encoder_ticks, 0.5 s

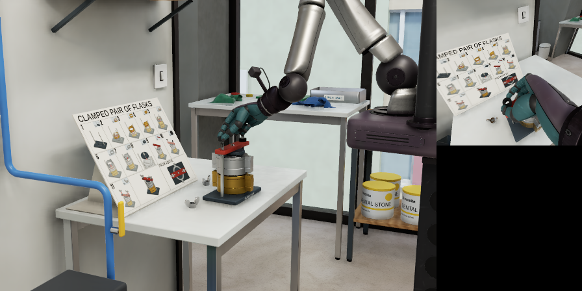R joints -12 39 41 128 56 -59 21, 450 289 194, 41 56 -72, 81 -59 0, 9, tips 16 30 124, 15 64 125, 7 44 63, -10 42 57, -22 41 51. Torso joints 703. Camera -390 1562 482, 55 -81 -20, -83 -56 0
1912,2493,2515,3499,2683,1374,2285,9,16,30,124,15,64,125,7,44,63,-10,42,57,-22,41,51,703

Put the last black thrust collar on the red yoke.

1896,2545,2494,3492,2642,1345,2316,0,16,36,123,16,57,123,7,44,64,-10,42,57,-21,40,52,703
